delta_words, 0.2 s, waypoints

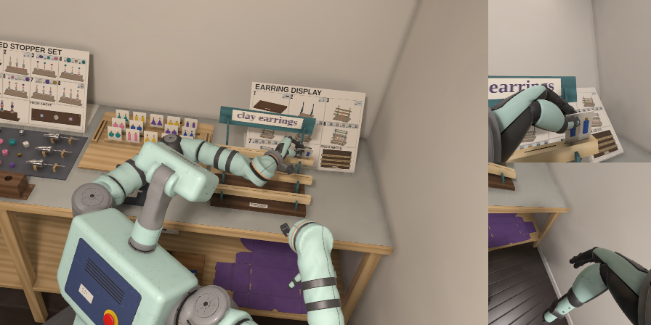R 257 894 614, -25 96 -9, 91 26 32, 81, tips 13 -10 103, 18 89 104, 3 90 105. L 289 889 1117, 81 46 37, 5 57 -82, 0, tips 13 -35 104, 17 -44 106, 3 -44 106. Base. Camera 1089, 7 65 76, 99 -11 0

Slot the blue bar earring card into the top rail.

R right 0 tipaway 0 L down 1 tipaway 0t497490497i500509497m500505498 B500500500
